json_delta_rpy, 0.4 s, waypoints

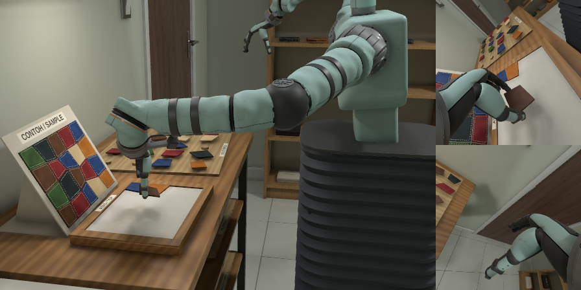R 360 -376 275, 0 0 -100, 91 -42 0, 81, tips 13 -10 103, 18 89 104, 3 90 105. L 497 455 75, -5 1 -100, -34 94 2, 31, tips 12 -7 105, 12 -64 105, 5 -37 55. Base. Camera 146 1393 486, 19 -93 -30, -98 -20 0

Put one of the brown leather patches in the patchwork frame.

{"right": {"position": {"x": 0.0, "y": 0.2, "z": 0.1}}, "left": {"position": {"x": -57.6, "y": 76.5, "z": -18.3}, "rotation": {"roll": 1.5, "pitch": -2.4, "yaw": -22.0}, "grip": 0.20, "thumb": {"thumb_x": 0.2, "thumb_y": -7.2, "thumb_z": -0.1}, "index": {"index_x": 0.6, "index_y": 6.5, "index_z": -0.7}, "middle": {"middle_x": 0.0, "middle_y": 0.0, "middle_z": -0.1}}, "base": {"forward": 0.0, "left": 0.1, "turn_left": 0.0}}
